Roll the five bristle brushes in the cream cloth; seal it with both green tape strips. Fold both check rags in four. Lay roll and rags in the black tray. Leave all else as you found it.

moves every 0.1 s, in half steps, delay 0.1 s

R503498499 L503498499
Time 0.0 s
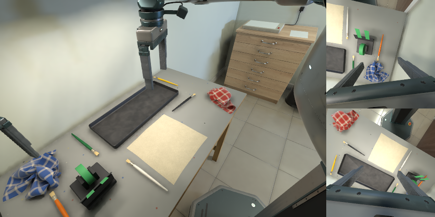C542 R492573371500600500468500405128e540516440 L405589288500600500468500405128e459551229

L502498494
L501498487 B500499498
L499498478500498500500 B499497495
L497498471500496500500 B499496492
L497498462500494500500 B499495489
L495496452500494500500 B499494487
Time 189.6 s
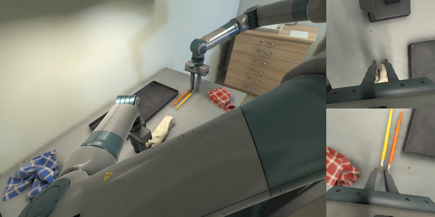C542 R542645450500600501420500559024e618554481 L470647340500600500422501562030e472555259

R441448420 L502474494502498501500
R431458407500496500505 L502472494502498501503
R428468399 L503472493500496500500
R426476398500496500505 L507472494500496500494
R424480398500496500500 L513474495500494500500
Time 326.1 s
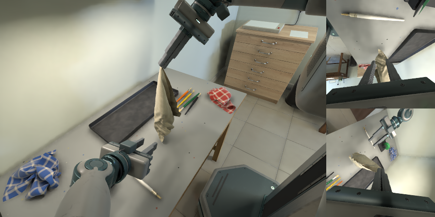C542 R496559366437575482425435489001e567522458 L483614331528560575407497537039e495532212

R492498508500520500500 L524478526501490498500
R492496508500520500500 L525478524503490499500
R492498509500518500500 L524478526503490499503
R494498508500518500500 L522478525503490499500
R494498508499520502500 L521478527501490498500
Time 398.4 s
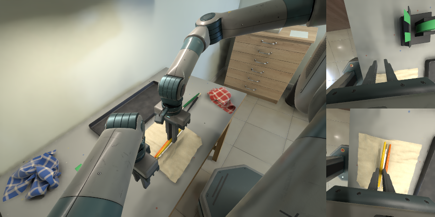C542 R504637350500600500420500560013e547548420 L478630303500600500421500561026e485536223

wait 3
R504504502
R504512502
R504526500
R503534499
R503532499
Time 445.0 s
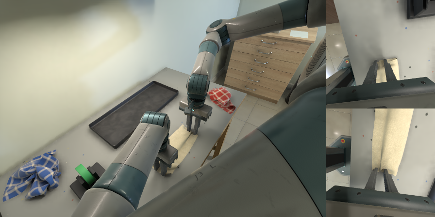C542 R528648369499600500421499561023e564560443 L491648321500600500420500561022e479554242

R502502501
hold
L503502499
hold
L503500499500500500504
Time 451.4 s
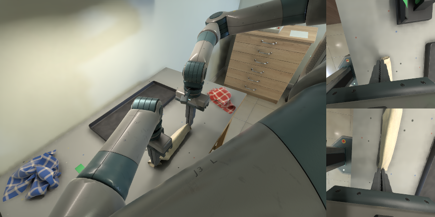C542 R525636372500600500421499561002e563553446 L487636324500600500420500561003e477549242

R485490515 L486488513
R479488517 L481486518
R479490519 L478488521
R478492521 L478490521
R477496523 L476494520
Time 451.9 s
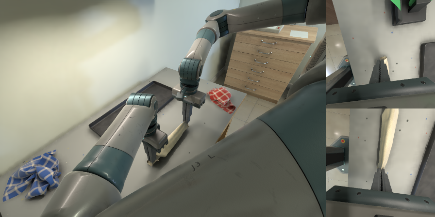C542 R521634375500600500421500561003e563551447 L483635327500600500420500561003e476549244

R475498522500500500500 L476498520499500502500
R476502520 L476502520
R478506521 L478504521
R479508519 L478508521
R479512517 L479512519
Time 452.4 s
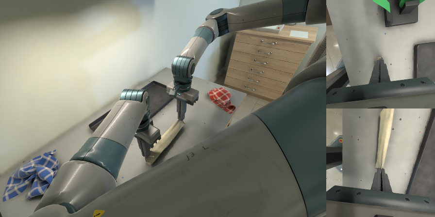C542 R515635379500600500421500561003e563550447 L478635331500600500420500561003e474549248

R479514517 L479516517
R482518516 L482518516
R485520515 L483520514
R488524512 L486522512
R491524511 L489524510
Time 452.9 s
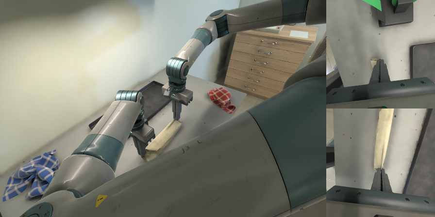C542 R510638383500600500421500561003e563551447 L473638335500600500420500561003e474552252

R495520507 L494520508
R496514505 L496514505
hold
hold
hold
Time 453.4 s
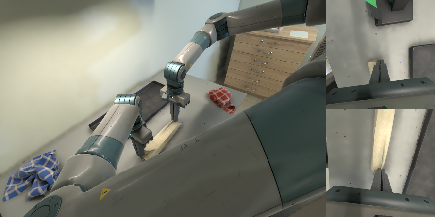C542 R508643384500600500421500561003e563554446 L471643336500600500420500561003e474554254

hold
R501498503 L501498503
R500500504 L498498504
R495500507 L495500507
R492502509 L492500509
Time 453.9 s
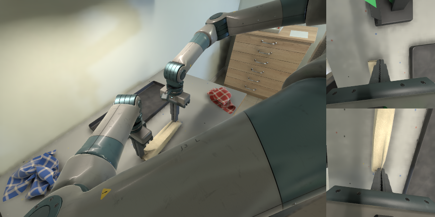C542 R508643384500600500421500561003e563554446 L471643337500600500420500561003e474554255

R489504510 L489504510
R491506511 L488504512
R491506511 L488506512
R492506509 L488506512e495500517
R492508509 L489508510
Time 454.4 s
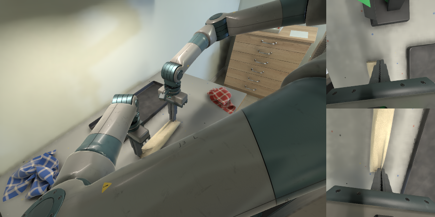C542 R506644386500600500421500561003e563554445 L468644339500600500420500561003e473555257

R492510508 L492510509
R495508507 L496510505
R497506503 L498506504
L499502502
R501502503
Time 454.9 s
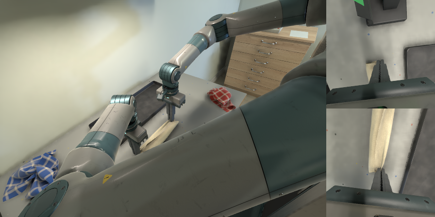C542 R504646388500600500421500561003e563555445 L466646341500600500420500561003e472555259

hold
hold
hold
hold
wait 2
R507494505500500500514 L498496495500500500514
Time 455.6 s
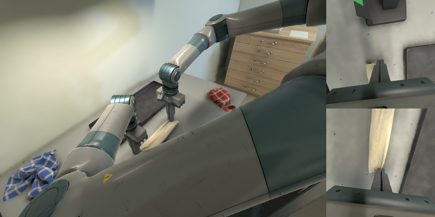C542 R504646388500600500421500561003e563555445 L465646341500600500420500561003e472555259

R510490511500500500510 L493492491500500500511
R514486517 L489488484
R518484519 L488484482
R518484519 L489484480
R516486518 L488484482
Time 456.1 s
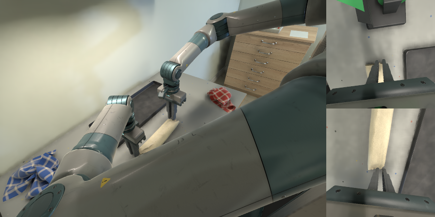C542 R505645390500600500421500561013e564554447 L464645339500600500420500561014e473554257

R512490512
R507494505500500500504
hold
hold
R502498501500500500497
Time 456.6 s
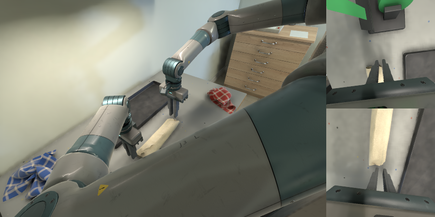C542 R507643393500600500421500561017e566553450 L462643336500600500420500561014e473552255

hold
hold
R504494502 L502486494501500503505
R507490505 L505472489503500503500
R509482508 L508448475506500507500
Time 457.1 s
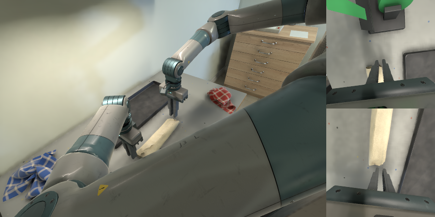C542 R507643393500600500421500561014e566553450 L462643336500600500420500561016e473552255

R514476513500500500497 L513430464509502510500
R516470513500500500507 L516416452511502516500
R517466516 L520414443513502516504
R519466517 L525418437513500516500
R520468519500500500497 L526424430514502517500
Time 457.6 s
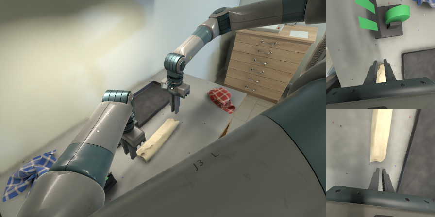C542 R509638395500600500421500561011e568550453 L464629328491599507422489561023e476544241

R521470518 L526432424515502520500
R522468520500500500494 L525438422517502522500
R522468520 L522444418518500523500
R524470521 L517452420518502523505
R522478516 L512464436515500520500
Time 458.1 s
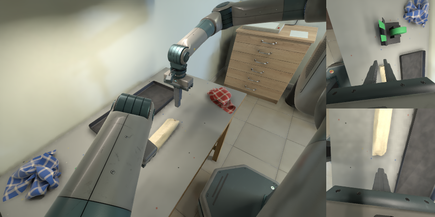C542 R513631400500600500421500561000e572545459 L469614312475595518425469559023e490531217

R517484512 L508476456512502514497
L505488478506500507500
hold
hold
R502498501
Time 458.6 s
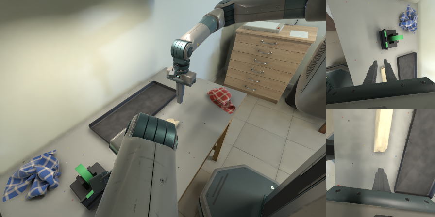C542 R516628402500600500421500561000e574543462 L471609303466591526429458557025e502522205

hold
hold
hold
L496498498501500503500
L490500498503500503503
L480502496504500506500
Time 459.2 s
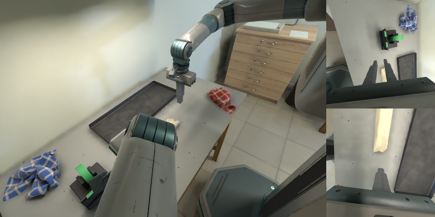C542 R516628402500600500421500561000e574543462 L470609302466590526429457556025e502522205

L471502496508500508494
L462502492509500510500
L459504493510500513500
L458504491512500514500
L461506490512500514497
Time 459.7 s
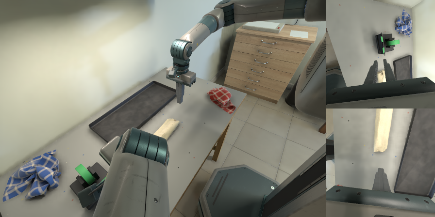C542 R516628402500600500421500561000e574543462 L463611301460586531433450554022e504520203

L461508485512500514507
L464512487511500516500
L468518493510500513500
L472524499507500509500
L475528507
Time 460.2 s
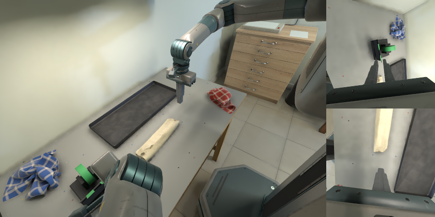C542 R516628402500600500421500561000e574543462 L454614298452579537438439549019e506519201

L478528510503500503500
L484522511
L492514508
L498506506
hold
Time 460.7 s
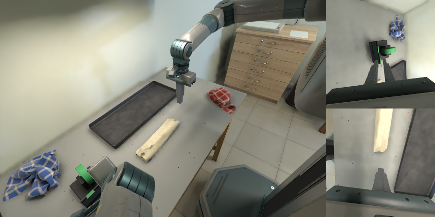C542 R516628402500600500421500561000e574543462 L450619300450578539439437548019e503522204

hold
hold
L503498499500500500482
hold
hold
hold
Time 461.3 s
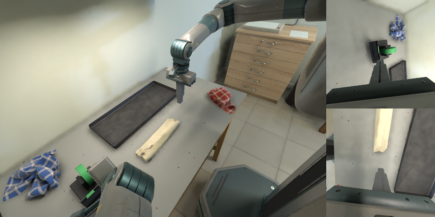C542 R516628402500600500421500561000e574543462 L450620300450578539439437548002e503523204

hold
L502496501
L501494503
L498492504
L498490506
L496488505
L496486505499500502500
L496484505
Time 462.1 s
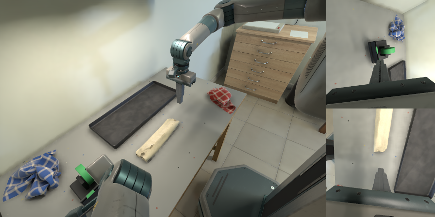C542 R516628402500600500421500561000e574543462 L449619301451578539439437548002e502523204

L498482506
L498478506
L500476504
L501478503
L501478503
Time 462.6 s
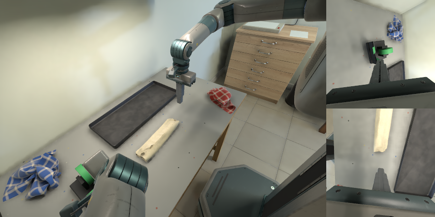C542 R516628402500600500421500561000e574543462 L447616302450578538439437549002e502523205

L501478503
L501480503
L502484501
L502488501
hold
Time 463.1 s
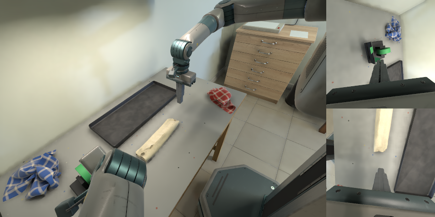C542 R516628402500600500421500561000e574543462 L447613303450578538439437549002e503522204

hold
hold
hold
hold
hold
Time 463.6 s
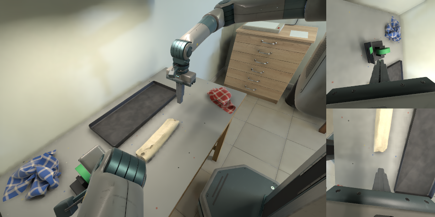C542 R516628402500600500421500561000e574543462 L447612303450578538439437549002e503522204

hold
hold
hold
hold
hold
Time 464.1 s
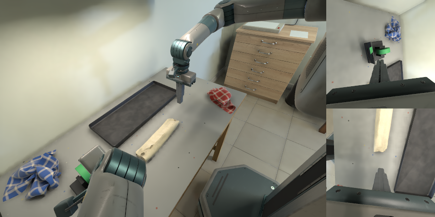C542 R516628402500600500421500561000e574543462 L447612303450578538439437549002e503522204

R498496499498500499500 L509496510497498497500
R494496499495500496500 L517494522496498494500
R485496500492500492500 L531492548491498490500
R478496501490500489500 L542492568488500486500
R472496499490500487500 L552498586487500484500
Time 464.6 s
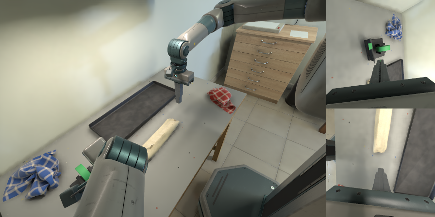C542 R514628402503600497421504561000e573543461 L450611307453581536436441550002e500524206

R470494498488500486500 L557504590489500484500e429550583
R473494497490500487500 L561508592490498487500
R475494498491500490500 L561512592493500491500
R479496498493500491500 L563516590494500493500
R480496496493500491500 L562520590495500496500
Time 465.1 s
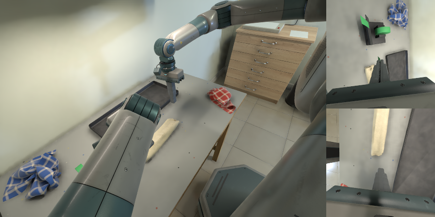C542 R507627401513599490422517560000e568544456 L461613327461587529431452553002e486535223

R478496495493500491500 L564522589497500497500
R478498495492500492500 L565522587
R476498494492500492500 L568522586500500500500e464556609
R479498493492500492500 L571520583501500503500
R476498490494500493500 L574518580504500506500
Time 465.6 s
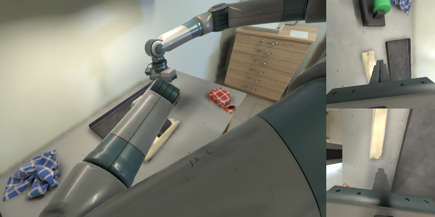C542 R502627400520597484423526559000e564545450 L474618346463589528430454554002e476548245

R474500484494500493500 L579516575508500508500
R469502476494500493500 L583516571510500511500
R464502467494500493500 L585518565512500514500
R457506453494500493500 L579522558513500516500
R454508445494500493500 L571524548513500516500
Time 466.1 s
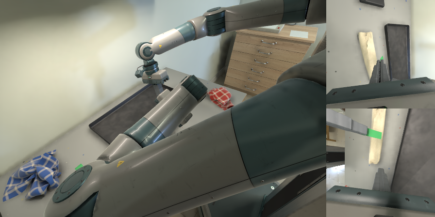C542 R495628395526594480425533557000e557547441 L491623363457584533434445551002e474563268

R460510446496500494500 L550522530512500514500
R473506458497500497500 L530516515507500509500
R486502477 L515508506
L507502503
Le496494500
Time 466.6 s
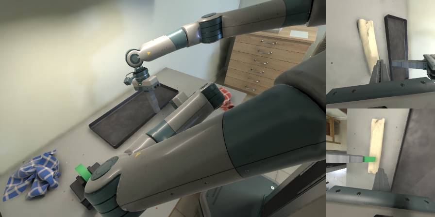C542 R488629386530593477427538556000e548549424 L499627368450578538438437547002e478575278

hold
L503498499502500501500
R503498499
hold
hold
